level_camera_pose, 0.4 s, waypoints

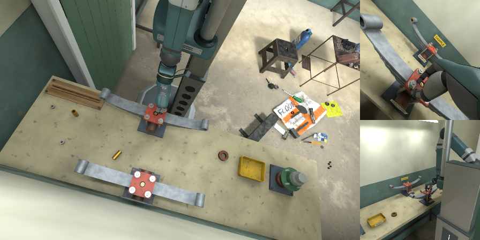R 68 722 346, 0 100 0, -18 0 -98, 10, tips 16 30 124, 16 65 125, 6 44 74. Base. Camera 866, 19 91 37, 98 -21 0
R517681336500600500482500402010t500500500i500500500m500500500 B500500500

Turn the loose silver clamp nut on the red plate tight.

R524680337500600500488500401009t500500499i500499500m500499499
